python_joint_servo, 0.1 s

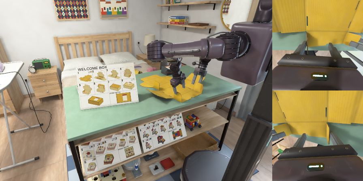R joints 84 49 -107 113 -55 -1 150, 382 -108 83, -1 33 -94, 1 -94 -33, 82. L joints 82 47 -106 113 -55 -3 153, 378 90 83, 0 -33 -94, 2 -94 33, 77. Torso joints 761. Base. Camera -313 929 613, 75 -49 -45, -55 -83 -2
right.servo_j([1.461, 0.858, -1.862, 1.964, -0.967, -0.024, 2.610])
right.gripper.move(0.082)
left.servo_j([1.438, 0.822, -1.841, 1.970, -0.964, -0.052, 2.675])
left.gripper.move(0.077)
torso.move(0.761)
base.move(0.000, 0.000, 0.000)

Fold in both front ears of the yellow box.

right.servo_j([1.411, 0.920, -1.837, 1.972, -0.849, 0.035, 2.545])
right.gripper.move(0.055)
left.servo_j([1.387, 0.886, -1.817, 1.983, -0.843, -0.003, 2.605])
left.gripper.move(0.055)
